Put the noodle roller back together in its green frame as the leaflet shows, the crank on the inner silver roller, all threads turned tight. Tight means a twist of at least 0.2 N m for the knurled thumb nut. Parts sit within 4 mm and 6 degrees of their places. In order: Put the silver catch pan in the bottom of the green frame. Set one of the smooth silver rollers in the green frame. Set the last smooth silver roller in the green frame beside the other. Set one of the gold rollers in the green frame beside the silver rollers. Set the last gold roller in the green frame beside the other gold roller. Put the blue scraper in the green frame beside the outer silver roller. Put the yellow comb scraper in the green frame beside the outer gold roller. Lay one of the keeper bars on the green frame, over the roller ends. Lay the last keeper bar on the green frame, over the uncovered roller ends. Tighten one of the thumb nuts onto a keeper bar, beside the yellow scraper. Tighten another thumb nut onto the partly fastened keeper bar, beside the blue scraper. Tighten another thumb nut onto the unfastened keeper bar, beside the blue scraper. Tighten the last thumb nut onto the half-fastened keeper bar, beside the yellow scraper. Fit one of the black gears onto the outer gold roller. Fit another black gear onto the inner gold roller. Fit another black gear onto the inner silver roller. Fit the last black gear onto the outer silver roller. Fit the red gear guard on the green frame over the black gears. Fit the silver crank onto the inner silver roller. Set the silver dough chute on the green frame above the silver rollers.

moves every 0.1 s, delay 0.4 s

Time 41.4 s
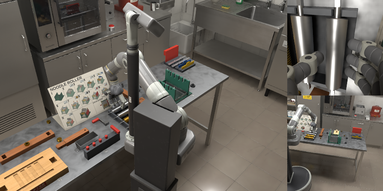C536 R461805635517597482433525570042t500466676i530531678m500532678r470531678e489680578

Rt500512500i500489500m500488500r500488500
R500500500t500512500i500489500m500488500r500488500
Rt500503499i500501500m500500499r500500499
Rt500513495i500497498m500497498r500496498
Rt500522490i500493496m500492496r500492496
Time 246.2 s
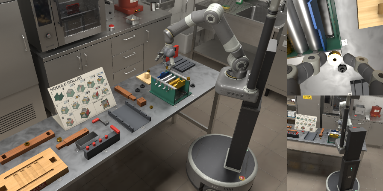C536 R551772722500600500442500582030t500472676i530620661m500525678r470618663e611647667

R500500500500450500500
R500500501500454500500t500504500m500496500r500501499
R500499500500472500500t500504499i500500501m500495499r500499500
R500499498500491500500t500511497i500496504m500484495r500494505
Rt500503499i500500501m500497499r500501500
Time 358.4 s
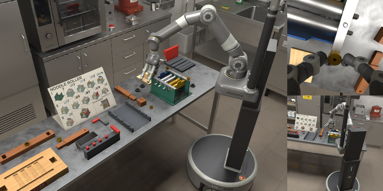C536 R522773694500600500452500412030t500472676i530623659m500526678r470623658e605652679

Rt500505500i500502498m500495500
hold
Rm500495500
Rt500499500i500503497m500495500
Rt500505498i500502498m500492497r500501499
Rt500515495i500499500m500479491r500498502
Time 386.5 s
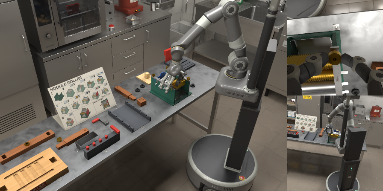C536 R558773656500600500413500451020t500477675i530597675m500520677r470597675e631637665

R500500499499550500500t500508497m500487495
R500500499500550499500i500499500m500488496
R500500499500550499500t500507498
R500500499500550500500t500503499m500494498
R500499499500550500500t500499500m500499500
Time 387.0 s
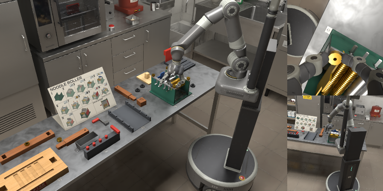C536 R558773656499600500410500543020t500477675i530595676m500520677r470595676e631637662

R500500499500527500500t500499500m500501500
R500500499500486500500t500497500m500502500
R500500500500458500500
R500500500500450500500
R500500500500449500500
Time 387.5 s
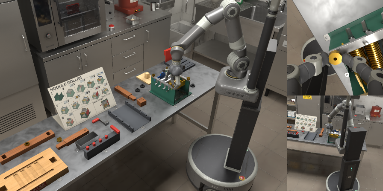C536 R558772656500600500479500598023t500476675i530594676m500522678r470595676e631637659

R500500500500450500500
R501500500500450500500i500502499r500502499
R501500500500450500500t500499500i500515492m500501500r500515492
R500499500500450500500i500520489m500502500r500519489
R500500500500450500500i500519489r500516490
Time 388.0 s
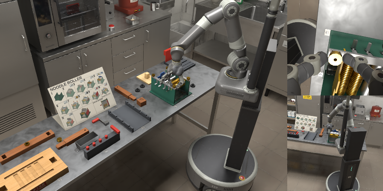C536 R558773656500600500416500554027t500474675i530594676m500524678r470595676e631637661

R500500501500450500500t500499500i500513491r500513491
R500500501500450500500i500509493r500511492
R500500500500451500500i500507494r500509493
R500500500500451499500i500506495
R500500500500450499500r500503497e499500503
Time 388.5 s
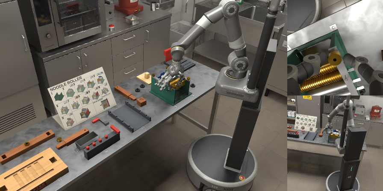C536 R558773656500600500408500462030t500473675i530615665m500526678r470613666e631637664

R500500500500450500500i500502498r500502498
R500500500500450500500
R500500500500450500500
R500500500500451500500t500504500m500496500
R500500500500451500500
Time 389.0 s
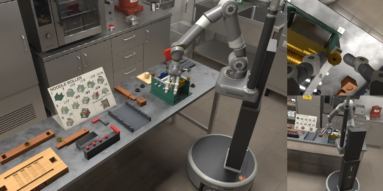C536 R558773656500600500478500402030t500472676i530624657m500526678r470623658e630637667

R500500500500462500500t500501500m500499500
R500500500500482500500t500505499i500498502m500493498r500498502
Rt500511496i500493506m500483494r500494505
Rt500518493m500473488r500493506
Ri500492506m500476489r500492506
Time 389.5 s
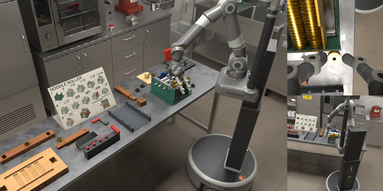C536 R558772656500600500566500425026t500474676i530624657m500523678r470624657e630637670

R500499500500512500500t500517494i500492506m500478491r500492506
R500499500500532500500i500492506m500479492r500492506
R500499500500546500500t500516495i500492505r500492505
R500499500500550500500t500515495i500492505r500492505
R501499500500550500500i500492505m500480492r500492505
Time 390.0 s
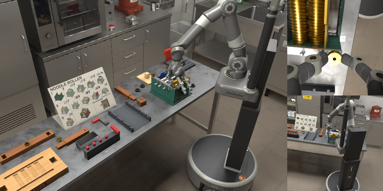C536 R558773656500600500570500429021t500476675i530616664m500520677r470616663e630637671

R501499500500550500500t500514496i500492505m500481493r500492505
R501499500500550500500t500513495i500492504m500482493r500492505
R501499500500550500500t500512496m500483494r500493503
R501500499500549500500t500511496m500484494
R501500499500550500500i500496501m500485495r500497501
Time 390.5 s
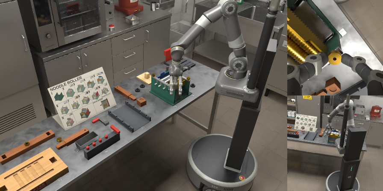C536 R558773656500600500490500400021t500476675i530604672m500520677r470605671e630637668

R501499499500550500500t500510497m500486495r500498501
R501499499500549500500i500498501
R501500499500550500500t500509497m500487495
R501500499500550500500m500487496
R501499499500550500500m500488496
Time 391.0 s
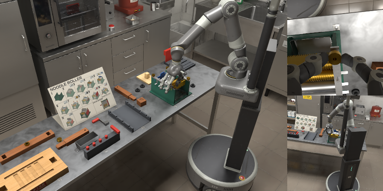C536 R558773656500600500409500459022t500476675i530595676m500521677r470596676e631637664

R501499499500550500500t500508497
R500500499500550500500
R500500499499550500500m500488496
R500499499499550500500t500504499m500494498
R500499499500549500500t500500501m500499500
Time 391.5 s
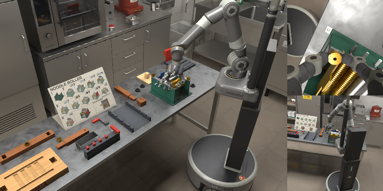C536 R558773656500600500410500543022t500476676i530595676m500521678r470595676e631637662

Rt500498500m500501500
R500500499500486500500t500497500m500502500
R501500500500458500500
R501500500500450500500
R500500500500450500500i500504498m500501500r500504498
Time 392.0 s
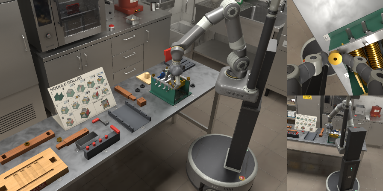C536 R558772656500600500480500598025t500475676i530595676m500523678r470595676e631637659

R500500500500450500500t500499500i500515492r500515492
R500500500500450500500i500515492m500501500r500515492
R500500500500450500500i500518489m500501500r500516490
R500500500500450500500i500514490r500515490
R500500500500450500500i500512491r500513490
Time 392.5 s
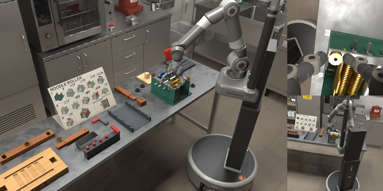C536 R558772656500600500416500554028t500473676i530597675m500525678r470597675e631637661

R500500501500451500500i500509493r500509493
R500500501500451500500r500504497
R500500500500450500500r500505496
R500500500500450500500i500501499e499500502
R500500500500450500500
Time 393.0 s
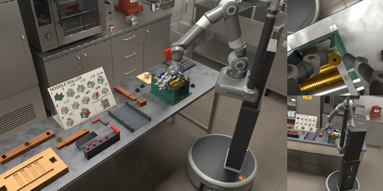C536 R558773656500600500408500462030t500472676i530620661m500526678r470620661e631637664

R500500500500451500500
R500500501500451500500
R500500500500450500500i500502498
R500500500500450500500t500501500i500501498m500499500
R500500500500451500500t500507498i500500499m500490497r500498502
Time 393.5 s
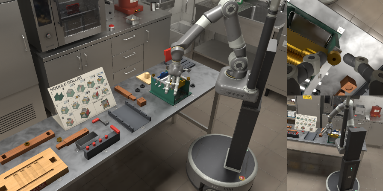C536 R558773656500600499478500402030t500472676i530623658m500526678r470624657e631637667

R500500501500462501500t500503500i500502498m500497500r500500499
R500499500500482501500t500506499i500503497m500492498r500499501
Rt500512496i500501499m500482494r500496503
R500500500t500517494i500496503m500474489r500494505
Rt500514494i500494505m500479491r500491507
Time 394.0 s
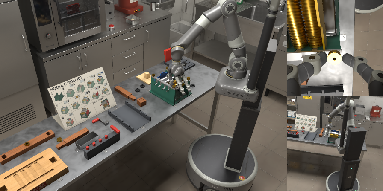C536 R558773656500600500569500428023t500475675i530619662m500521677r470624657e630637671

R500500500500512500500t500512496i500494505m500483494r500493505
R500500500500532500500t500510497i500496503m500486495r500495503
R500499500500546500500t500509498i500496502m500487496r500498501
R500500500500549499500t500508498i500497502m500488496
R500500500500550499500t500508498i500498501m500490497r500503498
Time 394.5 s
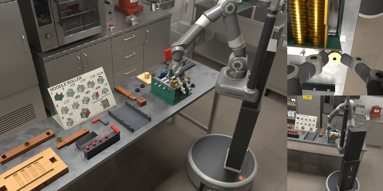C536 R558773656500600500570500429019t500477675i530613667m500519677r470612667e630637671

R501500500500550500500t500506498i500495503m500492497
R501500500500550500500t500505499i500496502m500494498
R501500500500550500500t500504499m500495499r500506496
R501500499500550500500t500503499m500496499r500507495
R501500499500550500500r500508494
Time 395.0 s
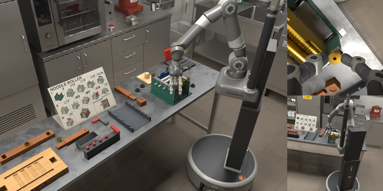C536 R558772656500600500490500400020t500476676i530608670m500520677r470603673e630637668

R501500500500550500500t500502499i500502499m500497499r500509494
R500500500500550500500i500504497r500510493
R500500500500549500500i500506496m500497499r500509493
R500500500500549500500t500503499m500495498
R500500500500550500500t500504499i500501499m500494498r500502498
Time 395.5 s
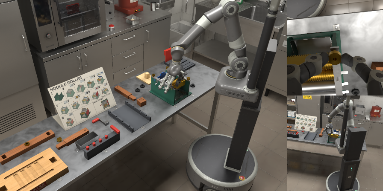C536 R558772656500600500413500451021t500476676i530604672m500521678r470606671e631637665

R501500500500550500500i500496502m500493498r500502499
R501500500500550500500t500505498i500493504m500492497r500501499
R501500500499550500500i500492505r500499500
R500500499499550500500t500502500i500498501m500496499r500499501
R500500499500550500500t500499500i500504497m500500501
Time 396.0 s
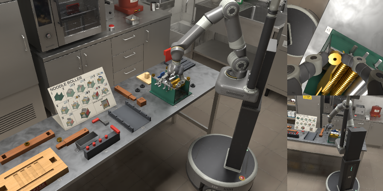C536 R558772656500600500410500543021t500476676i530609669m500521678r470610669e631637662

R501500499500526500500t500498500m500501500
R501500500500486500500t500497500m500502500
R500500501500459500500t500496500i500502499m500502499
R500500500500450500500
R500500500500449500500
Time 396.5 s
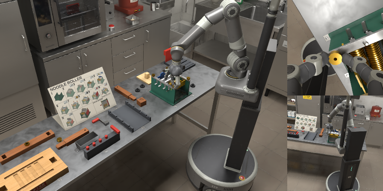C536 R558773656500600500479500598023t500476676i530605671m500523678r470611668e631637659

R500499500500450500500i500502499r500502499
R500499500500450500500i500505497r500505497
R500500500500450500500i500510493r500508493
R500500501500450500500i500511492m500501500r500507495
R500500501500451500500i500510492r500509492
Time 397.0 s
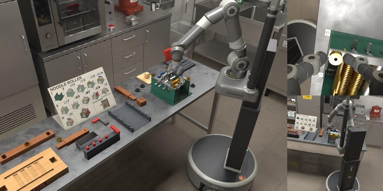C536 R558773656500600500416500554029t500472676i530608669m500525677r470611668e631637661

R500500500500451500500i500507495r500507494
R500500500500450500500i500505496
R500500500500450500500
R500500500500451500500r500502499
R500500500500450500500i500502498
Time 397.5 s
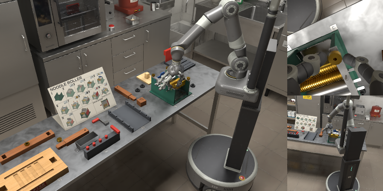C536 R558772656500600500407500462030t500472676i530621660m500526678r470620661e631637664

R500500500500450500500e500500503
R500500500500451500500
R500500500500451500500
R500500501500450500500t500504500i500502498m500496500
R500500501500450500500
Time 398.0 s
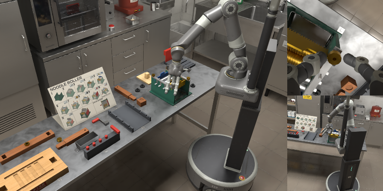C536 R558772656500600500488500401030t500472676i530622659m500526678r470625657e631637668

R500500500500462500500
R500500499500483500500t500502499m500497499r500499501
R500500499500496500500t500509496i500500499m500487495r500496503
Rt500516494i500496503m500477491r500493506
Rt500517493i500493506m500476490r500493506
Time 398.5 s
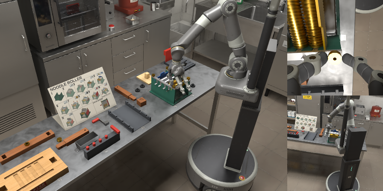C536 R558772656500600500566500425025t500474676i530622660m500523678r470625657e630637671

R500499500500512500500t500518494i500494505m500476490r500492506
R500499500500532500500i500495503r500492506
R500499500500546500500t500517494i500496503m500478491r500492506
R500499500500550500500t500515495i500498502m500479492r500492505
R500499500500550500500t500514495m500480492r500492505
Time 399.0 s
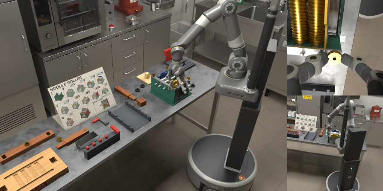C536 R558773656500600500567500426020t500476675i530613666m500520676r470617663e630637671

R500499500500550500500t500513495m500481493r500494504
R501499499500550500500t500512496i500498501m500483494r500493504
R501499499500550500500i500496502m500484494r500495503
R501499499500550500500t500511496i500496503r500498501
R501499500500550500500i500495502m500485494r500498501
